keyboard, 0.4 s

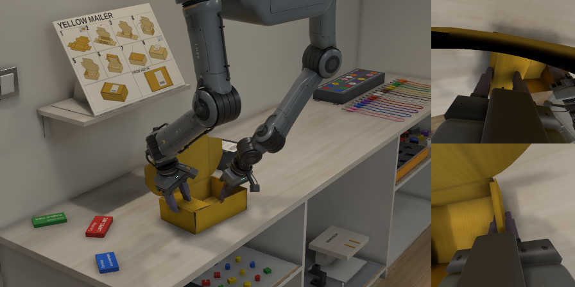R 27 947 2029, -35 88 33, 69 0 72, 13. L -112 890 1863, 22 94 24, 65 -33 69, 47. Base. Camera 969, 0 35 94, 100 1 0

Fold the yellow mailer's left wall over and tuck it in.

R> x9 L> f27 w8 k1 q2 j20 x6
